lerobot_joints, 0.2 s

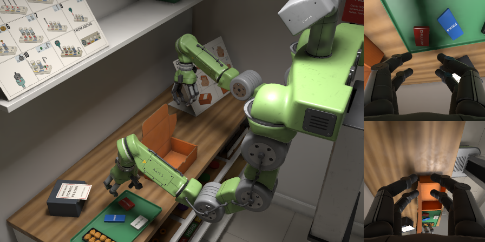R joints 12 20 72 20 73 -154 -124, 591 -266 1073, -4 13 -99, -100 1 4, 24, tips 19 -20 147, 18 20 147, -18 20 147, -18 -20 147. L joints 5 4 33 84 52 -124 -68, 600 208 963, 35 -14 -93, 33 94 -1, 47, tips 18 32 146, 18 -32 147, -18 -32 147, -18 32 147. Torso joints 776. Base. Camera -95 1000 1961, 40 -72 -57, -88 -48 0
{"right_j1.pos": 12.5, "right_j2.pos": 20.2, "right_j3.pos": 71.7, "right_j4.pos": 19.9, "right_j5.pos": 73.1, "right_j6.pos": -153.9, "right_j7.pos": -123.7, "right_grip.pos": 19, "right_thumb_x.pos": 18.8, "right_thumb_y.pos": -20.3, "right_thumb_z.pos": 146.8, "right_index_x.pos": 18.4, "right_index_y.pos": 20.0, "right_index_z.pos": 146.7, "right_middle_x.pos": -18.4, "right_middle_y.pos": 20.0, "right_middle_z.pos": 146.6, "right_ring_x.pos": -18.4, "right_ring_y.pos": -19.7, "right_ring_z.pos": 146.7, "left_j1.pos": 4.5, "left_j2.pos": 3.9, "left_j3.pos": 32.7, "left_j4.pos": 83.8, "left_j5.pos": 52.1, "left_j6.pos": -123.7, "left_j7.pos": -67.9, "left_grip.pos": 38, "left_thumb_x.pos": 18.2, "left_thumb_y.pos": 31.8, "left_thumb_z.pos": 146.4, "left_index_x.pos": 18.4, "left_index_y.pos": -31.7, "left_index_z.pos": 146.6, "left_middle_x.pos": -18.4, "left_middle_y.pos": -31.7, "left_middle_z.pos": 146.8, "left_ring_x.pos": -18.4, "left_ring_y.pos": 31.9, "left_ring_z.pos": 146.6, "t1.pos": 775.5, "forward.pos": 0.0, "left.pos": 0.0, "turn_left.pos": 0.0}

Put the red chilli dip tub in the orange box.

{"right_j1.pos": 11.8, "right_j2.pos": 21.1, "right_j3.pos": 70.6, "right_j4.pos": 19.9, "right_j5.pos": 72.5, "right_j6.pos": -153.5, "right_j7.pos": -123.5, "right_grip.pos": 19, "right_thumb_x.pos": 18.7, "right_thumb_y.pos": -20.3, "right_thumb_z.pos": 147.1, "right_index_x.pos": 18.4, "right_index_y.pos": 20.4, "right_index_z.pos": 147.0, "right_middle_x.pos": -18.4, "right_middle_y.pos": 19.7, "right_middle_z.pos": 146.9, "right_ring_x.pos": -18.4, "right_ring_y.pos": -20.0, "right_ring_z.pos": 146.8, "left_j1.pos": 5.1, "left_j2.pos": 4.6, "left_j3.pos": 32.1, "left_j4.pos": 82.9, "left_j5.pos": 52.1, "left_j6.pos": -123.1, "left_j7.pos": -68.8, "left_grip.pos": 38, "left_thumb_x.pos": 18.2, "left_thumb_y.pos": 32.4, "left_thumb_z.pos": 146.3, "left_index_x.pos": 18.4, "left_index_y.pos": -31.8, "left_index_z.pos": 146.6, "left_middle_x.pos": -18.4, "left_middle_y.pos": -32.4, "left_middle_z.pos": 146.7, "left_ring_x.pos": -18.4, "left_ring_y.pos": 31.6, "left_ring_z.pos": 146.5, "t1.pos": 775.6, "forward.pos": -1.5, "left.pos": -2.2, "turn_left.pos": -0.1}
